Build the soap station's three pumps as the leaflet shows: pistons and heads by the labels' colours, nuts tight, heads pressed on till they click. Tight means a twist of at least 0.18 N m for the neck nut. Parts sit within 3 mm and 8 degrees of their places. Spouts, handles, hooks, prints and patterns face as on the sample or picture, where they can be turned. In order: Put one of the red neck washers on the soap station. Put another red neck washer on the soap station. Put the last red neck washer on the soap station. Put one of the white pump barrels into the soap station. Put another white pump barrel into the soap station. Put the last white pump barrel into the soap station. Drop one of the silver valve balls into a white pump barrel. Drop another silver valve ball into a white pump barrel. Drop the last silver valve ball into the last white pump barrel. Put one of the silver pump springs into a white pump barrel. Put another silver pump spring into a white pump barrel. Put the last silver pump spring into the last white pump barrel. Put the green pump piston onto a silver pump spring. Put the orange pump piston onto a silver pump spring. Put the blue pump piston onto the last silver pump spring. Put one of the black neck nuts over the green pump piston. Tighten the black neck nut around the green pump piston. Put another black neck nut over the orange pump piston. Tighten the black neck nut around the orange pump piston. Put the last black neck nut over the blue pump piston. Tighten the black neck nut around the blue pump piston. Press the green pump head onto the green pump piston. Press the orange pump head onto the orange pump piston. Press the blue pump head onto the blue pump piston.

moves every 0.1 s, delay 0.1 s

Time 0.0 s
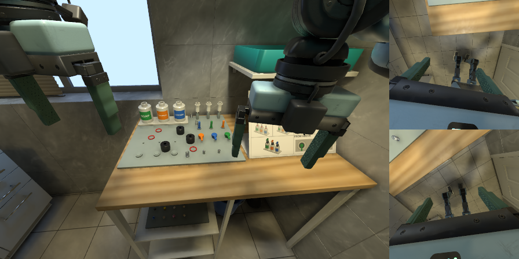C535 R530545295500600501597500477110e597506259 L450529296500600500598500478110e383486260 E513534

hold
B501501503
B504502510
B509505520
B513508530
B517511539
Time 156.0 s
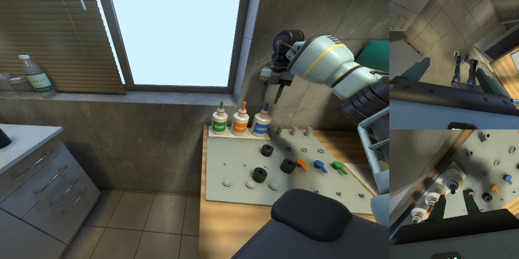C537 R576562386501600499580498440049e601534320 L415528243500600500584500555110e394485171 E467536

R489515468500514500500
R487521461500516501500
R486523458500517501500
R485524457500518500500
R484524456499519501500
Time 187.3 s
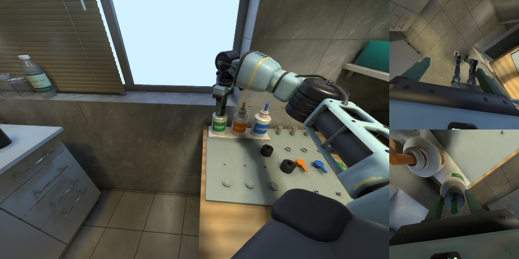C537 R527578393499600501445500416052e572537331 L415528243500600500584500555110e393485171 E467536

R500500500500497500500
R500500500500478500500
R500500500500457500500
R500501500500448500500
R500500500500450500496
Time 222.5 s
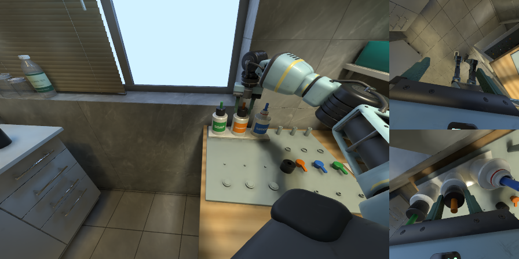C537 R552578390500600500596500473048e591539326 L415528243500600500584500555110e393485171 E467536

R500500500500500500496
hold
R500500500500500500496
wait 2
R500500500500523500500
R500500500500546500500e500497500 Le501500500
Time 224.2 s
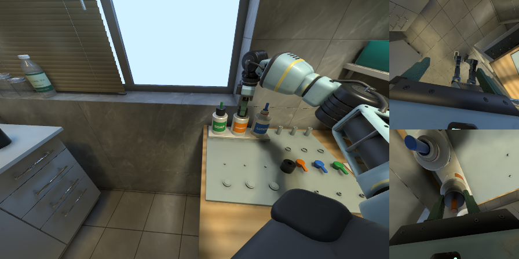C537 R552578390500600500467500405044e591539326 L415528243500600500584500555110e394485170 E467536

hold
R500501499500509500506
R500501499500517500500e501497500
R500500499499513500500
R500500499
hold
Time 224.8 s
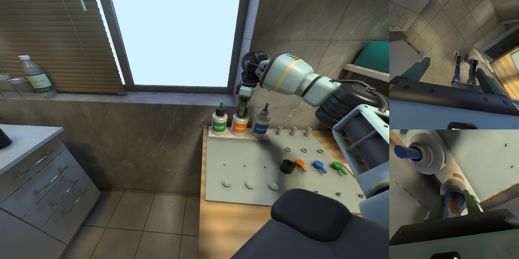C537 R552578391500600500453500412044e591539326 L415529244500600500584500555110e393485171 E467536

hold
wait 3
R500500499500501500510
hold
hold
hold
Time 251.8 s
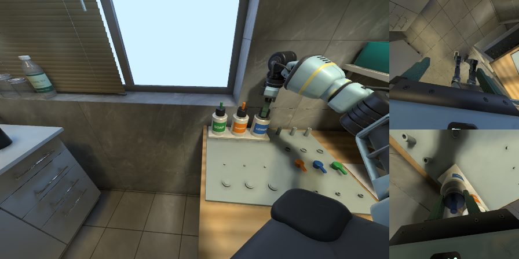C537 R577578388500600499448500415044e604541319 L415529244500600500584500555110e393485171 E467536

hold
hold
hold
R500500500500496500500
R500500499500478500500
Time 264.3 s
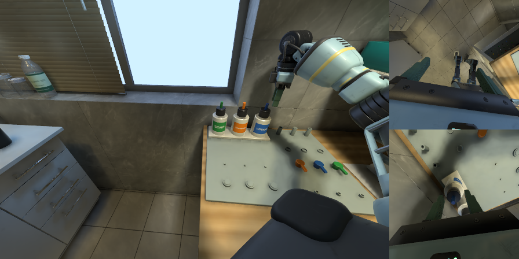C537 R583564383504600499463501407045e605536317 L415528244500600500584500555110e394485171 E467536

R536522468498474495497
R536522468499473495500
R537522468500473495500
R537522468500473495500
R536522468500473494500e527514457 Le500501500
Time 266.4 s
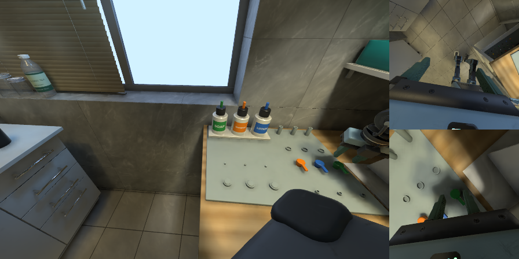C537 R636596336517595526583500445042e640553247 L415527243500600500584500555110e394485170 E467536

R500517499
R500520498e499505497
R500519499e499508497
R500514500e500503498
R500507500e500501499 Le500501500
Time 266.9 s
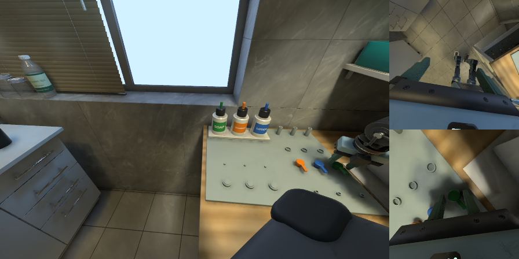C537 R636605336517595526583500445042e640556246 L415528243500600500584500555110e394485170 E467536

R500501500500500501500
R500500500
R500501500500500500500
hold
hold
R500500500500500500460
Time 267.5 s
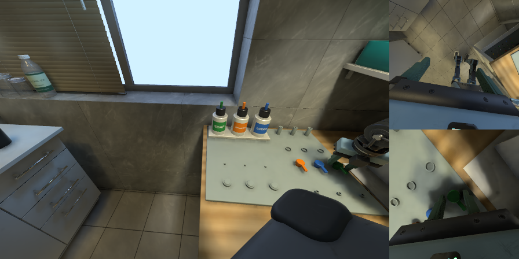C537 R636606336517595526583500445042e640556246 L415528243500600500584500555110e394485171 E467536

R500500500500500500460
R500500500500500500462
hold
R500495500
R499486500
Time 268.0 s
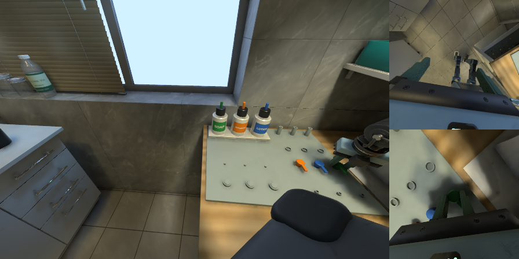C537 R636606336517595526583500445028e640556246 L415528243500600500584500555110e394485170 E467536

R493477503
R483468508e501495514
R474468514e500497525
R466476518
R460482521
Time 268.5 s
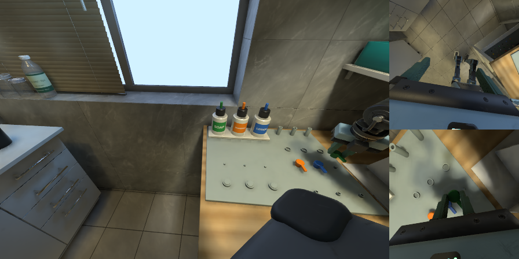C537 R627593341517595526583501445028e640554252 L415529244500600500584500555110e393485171 E467536

R457483522e496493539
R456482523e493493543
R455482523e489493545
R455482523
R455481523
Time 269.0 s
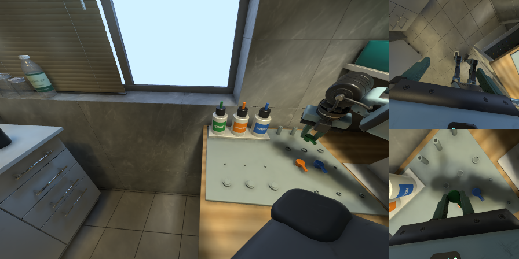C537 R603582353517595526583500445028e637549274 L415528243500600500584500555110e394485171 E467536

R455482523
R456482523
R455482523
R455482523
R455481523
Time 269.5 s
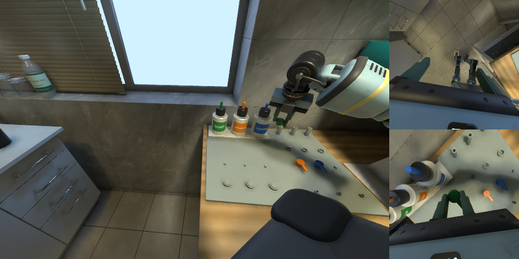C537 R579572366517595526583500445028e624543299 L415528243500600500584500555110e394485171 E467536

R455481523e464487535
R456482523e462485532
R456482524
R456482523
R455481523
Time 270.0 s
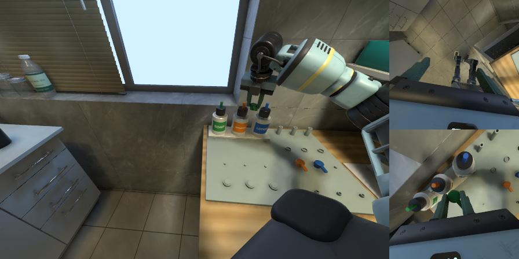C537 R554562379517595526583500445028e604536318 L415528243500600500584500555110e394485171 E467536

R456482523
R456482523
R461484520
R470487515501500500500
R481492510
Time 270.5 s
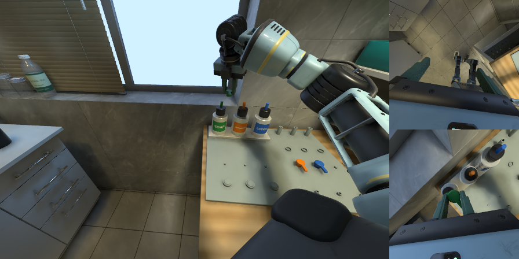C537 R533553389517595525583500445028e578529329 L415528243500600500584500555110e394485170 E467536

R490496506
R496498503
hold
hold
hold
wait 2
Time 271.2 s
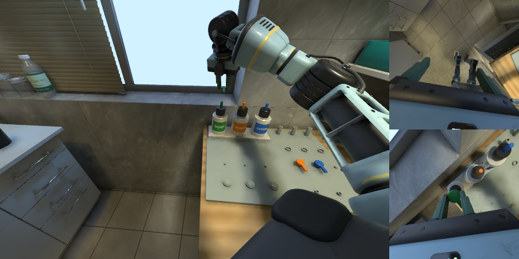C537 R527550392517595526583501445028e571527330 L415528243500600500584500555110e394485171 E467536

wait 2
R500508500
R500517501
R500522501
R500522501
R500518500
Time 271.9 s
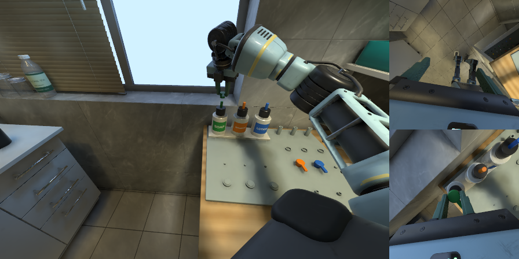C537 R527557393517595526583501445028e572530330 L415528243500600500584500555110e394485170 E467536

R500513500
R500511500
R501511500
R501515501
R501518502
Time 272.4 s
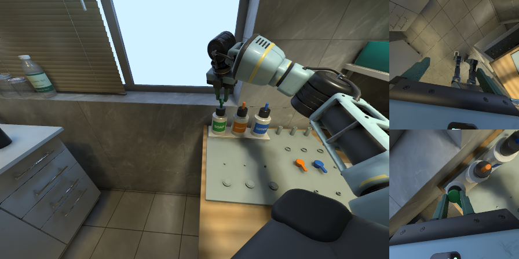C537 R527562393517595528583502445028e574533331 L415528243500600500584500555110e394485171 E467536

R502519503
R502519503
hold
hold
R501509502e500499500
R500502501
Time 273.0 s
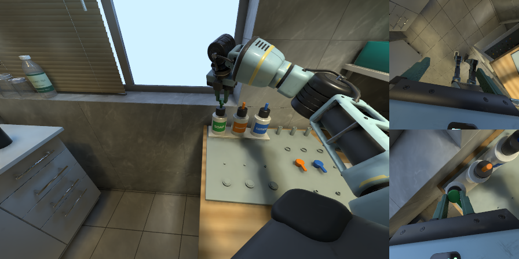C537 R527564393517595528583502445028e575534331 L415528243500600500584500555110e394485171 E467536

R500496501
R500492500
R500492499
hold
hold
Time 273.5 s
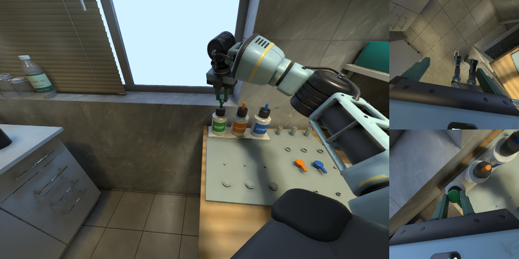C537 R527563393517595526583500445028e574532330 L415529244500600500584500555110e393485171 E467536

hold
R500501499
R500505499500500500511
R500506500
hold
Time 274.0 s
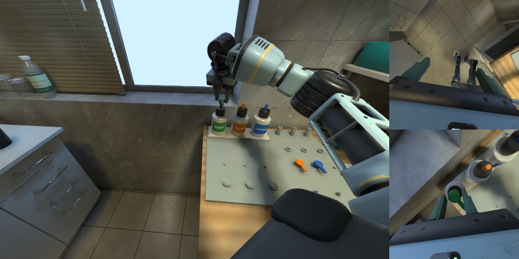C537 R527564393517595526583501445039e574533331 L415529244500600500584500555110e393485171 E467536

R500501500
R500499499
R500491499
R501484499500500500503
R507485495
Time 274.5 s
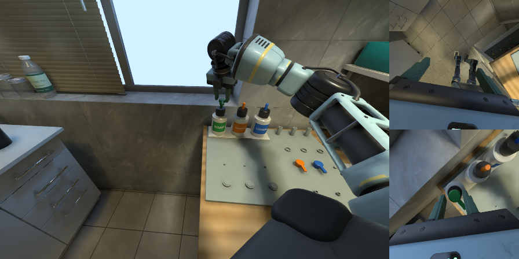C537 R527562393517595526583500445040e574533330 L415529244500600500584500555110e393485171 E467536

R515493489498500501500
R526505482497500502500
R534514477497500502500
R538519473496500502500
R538520472495500503500
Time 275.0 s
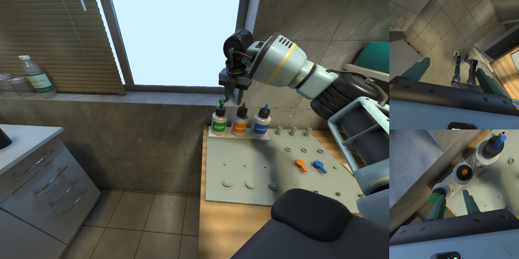C537 R540563384514596522583501445042e586534327 L415529244500600500584500555110e393485171 E467536

R538520472495501503500
R538520472495500502500
R538520472496500502500
R539520473496500503500
R539520472495500503500
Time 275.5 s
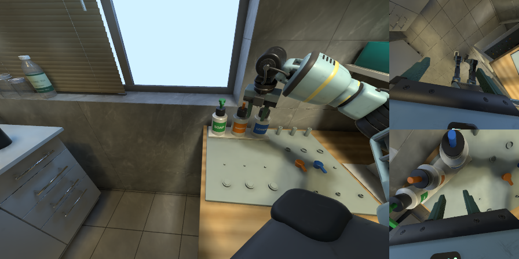C537 R561574368509598515583500445042e610541314 L415529244500600500584500555110e393485171 E467536

R538520472495500502500
R537520473496500502500
R537520473496500503500e528507463
R538521473495500503500e525509462
R538521473495500502500e522508462
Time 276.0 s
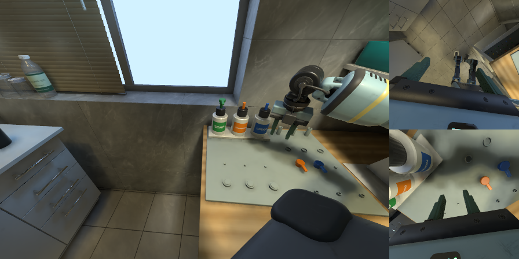C537 R582584353504600507583500445042e627543294 L415528243500600500584500555110e394485170 E467536

R537520474496500502500e518505462
R534521475496500502500
R526518480497500502500
R518513487498500501500
R510509493
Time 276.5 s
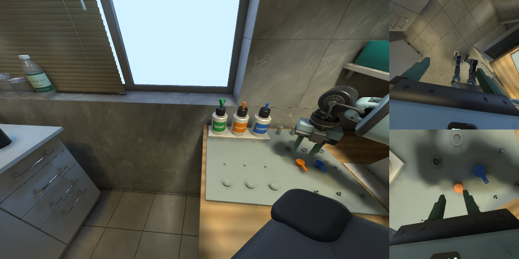C537 R599595340500600501583500445042e636546275 L415528243500600500584500555110e394485171 E467536

R504505498
hold
hold
R500500500
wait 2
R500509500500501501500
R501518500
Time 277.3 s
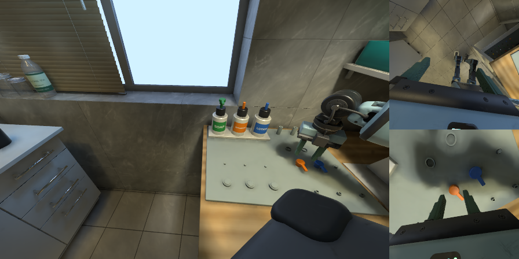C537 R601597339501600500583500445042e637546272 L415528243500600500584500555110e394485170 E467536

R501521500e500502500
R500519500e500504500
R499513500
R500507500
hold
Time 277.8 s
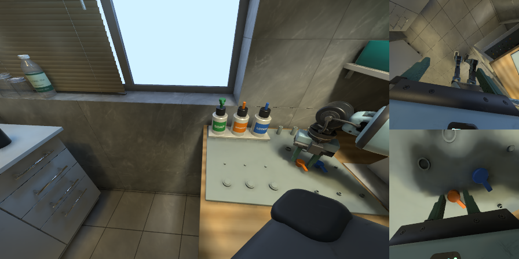C537 R601606339500600500583500444042e637547272 L415528243500600500584500555110e394485170 E467536

hold
hold
R500500500500500500460
R500500500500500500460
R500500500500500500466
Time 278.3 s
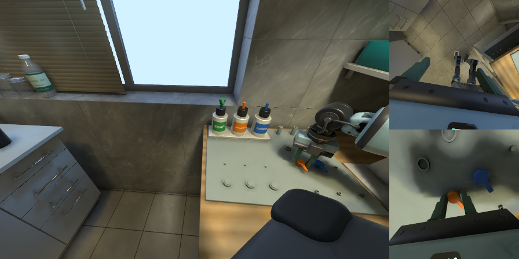C537 R601607339500600500583500444029e637547272 L415528243500600500584500555110e394485170 E467536

hold
R500496500
R500488500
R497477503
R492467509
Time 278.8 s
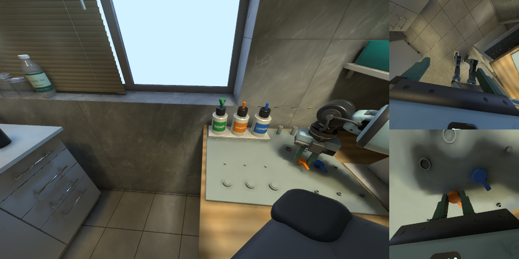C537 R601603339500600500583500444028e637546272 L415528243500600500584500555110e394485170 E467536

R486466515
R482473519
R478477523
R474477527
R472475530
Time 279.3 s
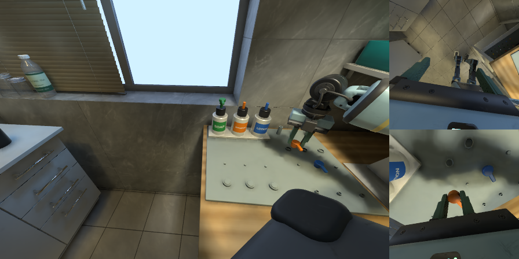C537 R592587349499600500583500444028e633545283 L415528243500600500584500555110e394485170 E467536

R471474531
R470474531
R471474531
R471474530e469489534 Le500499500
R471473531
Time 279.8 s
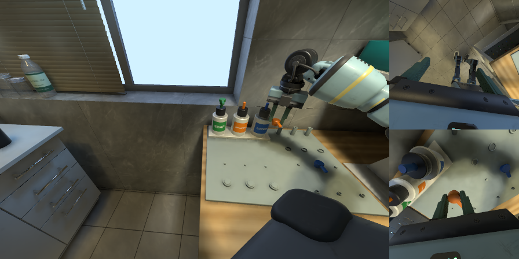C537 R576573366499600499583500444028e620542305 L415528243500600500584500555110e394485170 E467536

R471472531
R471475530
R471475530
R472475529
R476478525e462478515
